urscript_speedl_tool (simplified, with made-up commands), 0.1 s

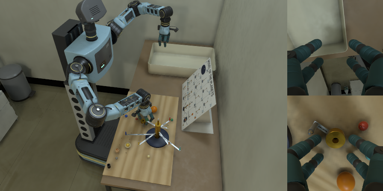R 9 1151 929, 7 100 6, -64 0 77, 43, tips 19 -30 131, 19 30 131, -19 29 131, -19 -30 131. L 140 903 1416, 0 100 0, -34 0 -94, 43, tips 19 30 131, 19 -29 131, -19 -29 131, -19 29 131. Base. Camera 1175, 0 71 70, 100 0 0

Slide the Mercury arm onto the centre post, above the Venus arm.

right: speedl(in_tool([0.000, 0.000, 0.000, 0.00, 0.00, 0.00]), a=5)
right: rq_move(174)
right: set_thumb([0.000, 0.060, 0.000])
right: set_index([0.000, -0.060, -0.001])
right: set_middle([0.000, -0.048, 0.000])
right: set_ring([0.000, 0.052, 0.000])
left: speedl(in_tool([0.000, 0.000, 0.000, 0.00, 0.00, 0.00]), a=5)
left: rq_move(157)
left: set_thumb([0.000, 0.000, 0.000])
left: set_index([0.000, 0.000, 0.000])
left: set_middle([0.000, 0.000, 0.000])
left: set_ring([0.000, 0.000, 0.000])
set_base([0.000, 0.000, 0.00])
